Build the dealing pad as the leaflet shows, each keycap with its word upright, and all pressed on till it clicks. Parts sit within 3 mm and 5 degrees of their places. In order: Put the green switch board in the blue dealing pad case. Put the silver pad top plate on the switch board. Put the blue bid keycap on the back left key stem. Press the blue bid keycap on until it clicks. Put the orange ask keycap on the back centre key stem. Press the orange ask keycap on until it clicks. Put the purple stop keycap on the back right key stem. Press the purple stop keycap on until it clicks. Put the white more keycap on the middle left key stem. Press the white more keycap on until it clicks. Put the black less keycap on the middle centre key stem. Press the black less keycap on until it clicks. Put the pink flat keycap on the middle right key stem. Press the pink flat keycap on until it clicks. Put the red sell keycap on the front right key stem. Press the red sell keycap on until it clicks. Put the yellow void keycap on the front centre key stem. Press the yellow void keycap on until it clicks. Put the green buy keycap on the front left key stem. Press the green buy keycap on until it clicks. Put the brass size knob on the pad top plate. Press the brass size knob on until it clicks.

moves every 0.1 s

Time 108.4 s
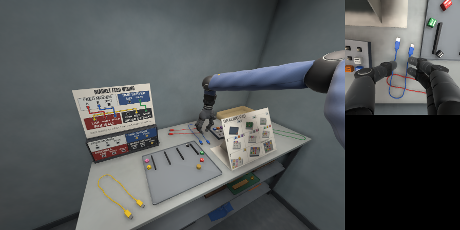C528 R554626427498600500407498462026t500475676i515523678m485523678e619512341

R443500467500491500500
R445503469500492500500
R454513473499493500500
R464522479499494500500e483511512
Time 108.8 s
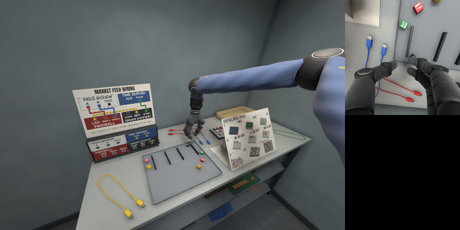C528 R532628415499600500413499451026t500475676i515523678m485523678e612511344

R480524489
R492520495
R499512498
R500504499
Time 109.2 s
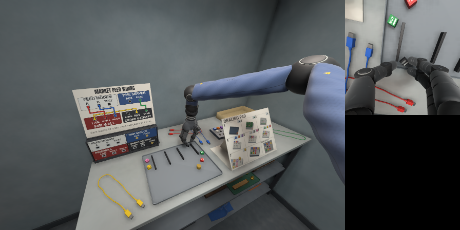C528 R527637411499600499414498449026t500475676i515523678m485523678e610516347

hold
hold
hold
hold
hold
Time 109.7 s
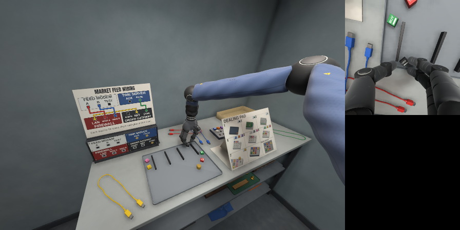C528 R527637412498600499414498449026t500475676i515523678m485523678e610516347

hold
R500499499
hold
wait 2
R490499495497500506500
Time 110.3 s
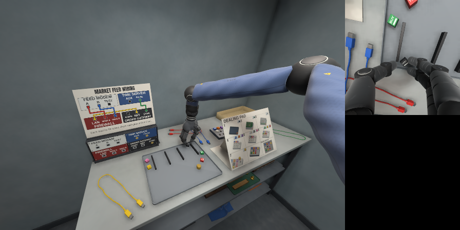C528 R528637412498600499414498449026t500475676i515523678m485523678e610516347

R482499492493500511500
R483503492493500511500
R486506493496500508500
R485505490498500504500
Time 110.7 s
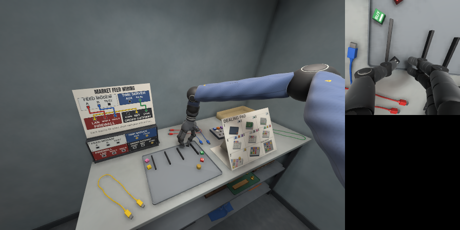C528 R521639409485599492415483450025t500475676i515523678m485523678e614522347

R482501486
R480501485
R485500488e494500503
R495496495502500497500e491493502
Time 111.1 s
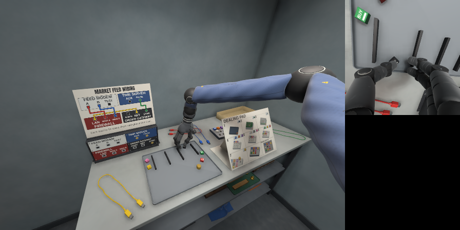C528 R515639404484598491415482450025t500475676i515523678m485523678e613522348

R505493502504500493500
R512494507506500490500
R513496507506500490500
R509498505504500493500
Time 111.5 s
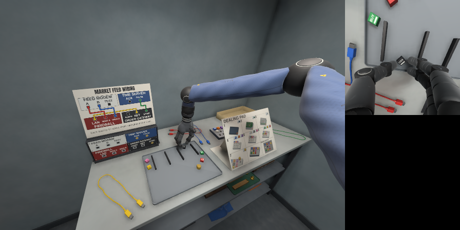C528 R519637406496600498414495449026t500475676i515523678m485523678e608517348

hold
hold
hold
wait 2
R498499499
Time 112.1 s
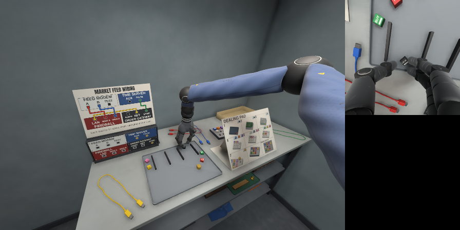C528 R520637407499600499414498449026t500475676i515523678m485523678e607516348

hold
R498499499
hold
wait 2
R499505499
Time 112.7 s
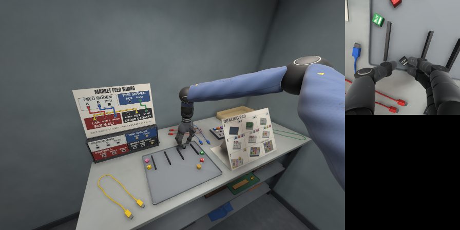C528 R520638407499600499414498449026t500475676i515523678m485523678e607516348

R499511499
R499514499
R499512500
R499507500
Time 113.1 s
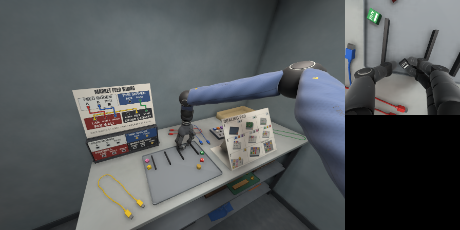C528 R520643407499600499414498449025t500476676i515523678m485523678e606519350

hold
hold
Rt500504500i500496500m500496500
hold
Ri500496500m500496500
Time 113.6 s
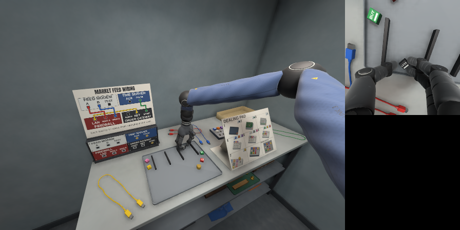C528 R520643407499600500414499449023t500477676i515521678m485522678e606520350

Rt500504500i500495500m500496500
Rm500496500
Rt500499500i500499500m500500501
Rt500502499i500499499m500500499
Rt500504499i500497499m500498499
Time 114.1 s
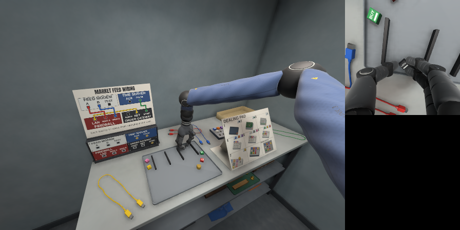C528 R520643407499600500414499449017t500479676i515518678m485518678e606520350

Rt500504499
Rt500504499i500497499
Rt500504499
Ri500497499
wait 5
R500487499500499500500
R503474501500497500500e502484494
R513462506500489500500e505475489
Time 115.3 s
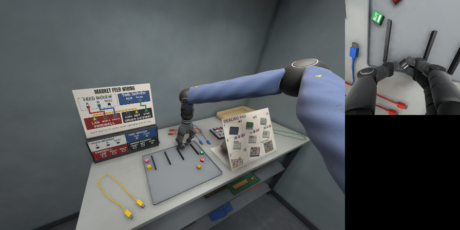C528 R520640407499600500414499448015t500480676i515518678m485517677e607516348

R525461512500480500500e509474486
R535471518500473500500i500496499m500497499e510480487
R540485521499469500500e509486490
R542495522499467500500e507491493
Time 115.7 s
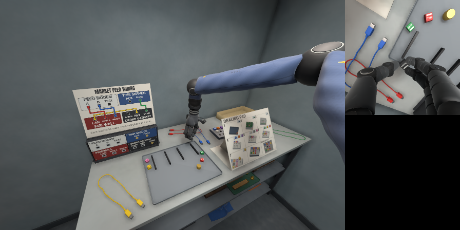C528 R534627415499600499438498421014t500480676i515517678m485517677e611507343

R541498522500467499500e506492494
R541499522501467499500e505493494
R542498522501467499500e504494495
R542498522501466500500e508502497
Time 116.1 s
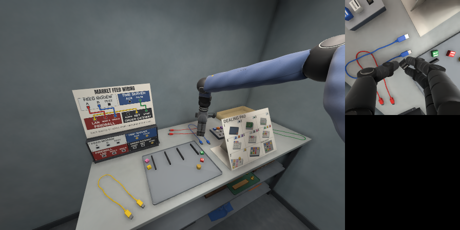C528 R552627424499600499482499402014t500480676i515517678m485517677e613503340

R542498521501467500500e510508499
R542498522501467500500e511514501
R542498522501467499500e508514502
R542499522501467499500e503509503
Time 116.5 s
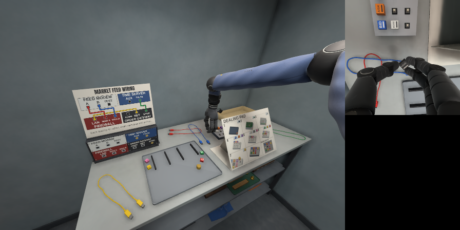C528 R570627434499600499530499405014t500480676i515517678m485517677e618506339

R541499521501467499500e503512504
R541497521501466500500e501510504
R542499521501467500500e499512506
R539502521501469500500e498516508
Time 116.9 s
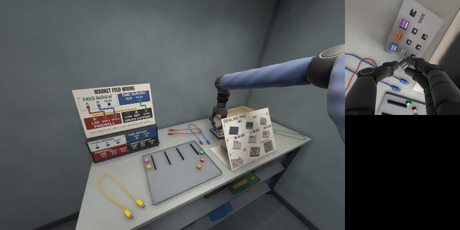C528 R585627442499600499566500425014t500480676i515517678m485517677e619509340

R534507517501473499500e498522511
R521513511501482499500e501524509
R509514504501492499500e501519507
R501509500e500513505
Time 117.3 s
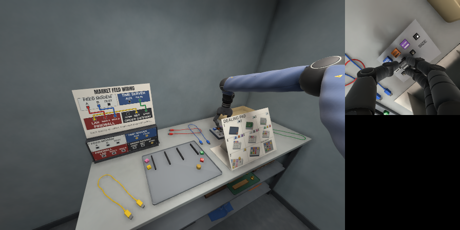C528 R598632449499600500587501451014t500480676i515517678m485517677e619516342

R498501499
hold
hold
hold
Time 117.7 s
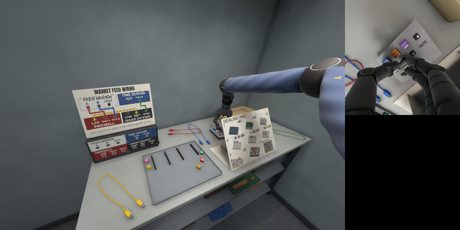C528 R598633449500600500587500451014t500480676i515517678m485517677e620517342

R499504499500499501500
R500508499
R500510499
R499507499
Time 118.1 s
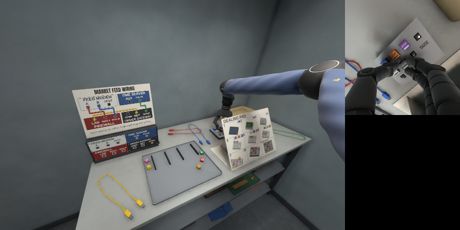C528 R598636449499600500588501452014t500480676i515517678m485517677e620519343

R498503499
hold
hold
Rt500502500i500499500m500499500
Rt500499500i500499500m500500501
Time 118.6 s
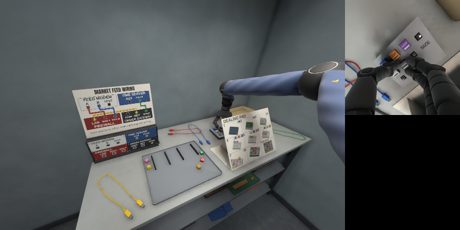C528 R598637449499600500588501452014t500480676i515517678m485517677e621520343

Rt500498500i500502500m500502500
Rt500497500i500503500m500503500
Rt500497500i500503500
hold
Rt500496501
hold
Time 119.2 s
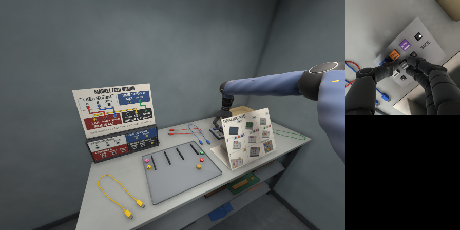C528 R598637449499600500588501452018t500479675i515520678m485520678e621520343

R499497499t500495501
R499495499
R498491499t500495502
R498488499t500495502
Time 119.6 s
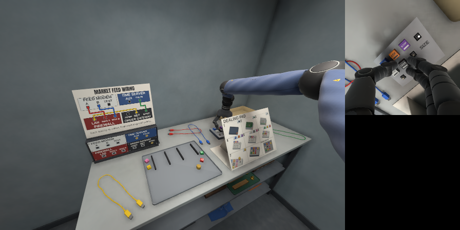C528 R598635449499600500588501452022t500476676i515520678m485520678e621519342

R498488499t500496501
R499489499t500501500i500502500m500502500
R499492499
Rm500502500
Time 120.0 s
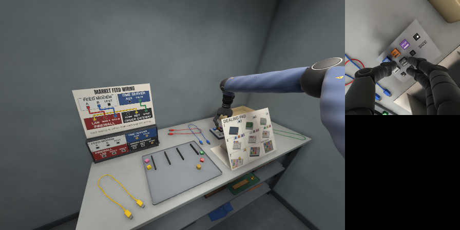C528 R598632449499600500588501452024t500475677i515522678m485521678e620517342

hold
hold
R505497495499500499500m500501500
R510497492499500498500
R513497490499500497500
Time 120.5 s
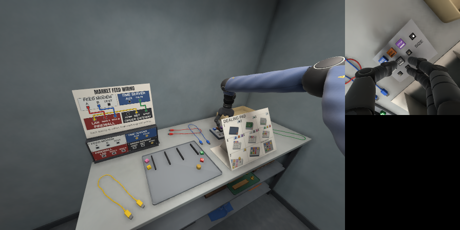C528 R601632447500600499588499452024t500475677i515522678m485522678e621516341

R513499491498500496500
R508503495
R501507498
R499505499500498500500
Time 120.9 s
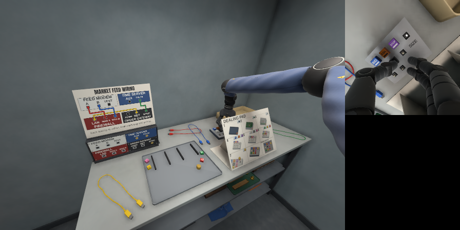C528 R604633445503600498588496452024t500476677i515522678m485523678e621516341

R499501499500497500500
R500501499500497500500
R499501500500497499500
R499503499
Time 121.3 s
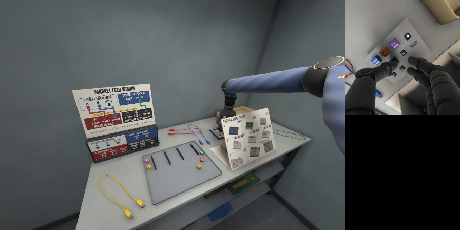C528 R604634446503600498590496456023t500477676i515522678m485523678e621516341

R499505499
R499507499
R499509499
Rt500497501
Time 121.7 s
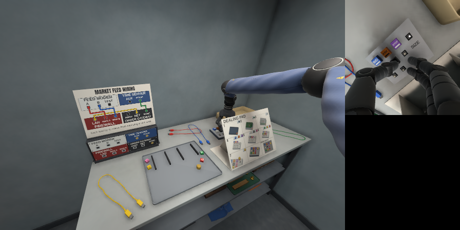C528 R603634446503600499590497456022t500478675i515522678m485523678e621517342

Rt500496502
R501503498t500495502
R502497498t500494503
R501492498
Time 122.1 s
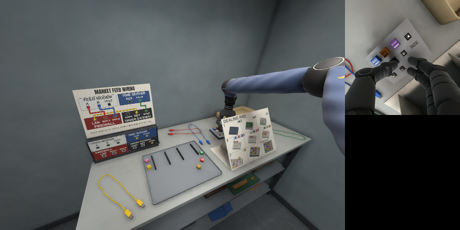C528 R604634446503600498590497456025t500475677i515522678m485523678e621516341

R500489498t500496502
R498490498t500499500
R498493498t500502499
hold
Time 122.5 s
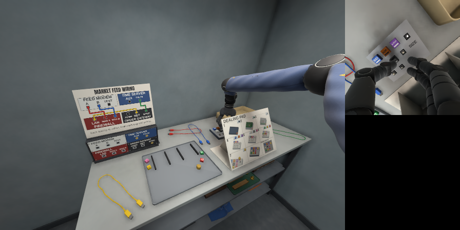C528 R604631445504600498590496456026t500474677i515522678m485523678e621514341

Rt500502499
R498498499t500500499i500501500m500501500
R494489496500499500500
R486480491500498500500
R470482482500496500500i500501500
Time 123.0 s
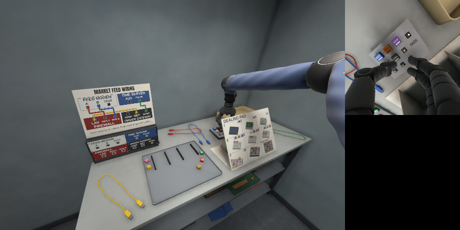C528 R601627444504600498590496457026t500475676i515523678m485523678e621512339

R455492474500495501500
R447499470500494501500e502492495
R446500469500494501500
R445499469500493501500
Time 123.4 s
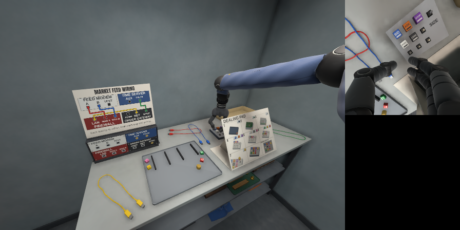C528 R582626433503600499594497465027t500475676i515524678m485524678e622506336

R446499469500493501500
R446500469499494501500
R446499469499494501500
R446499470500494501500
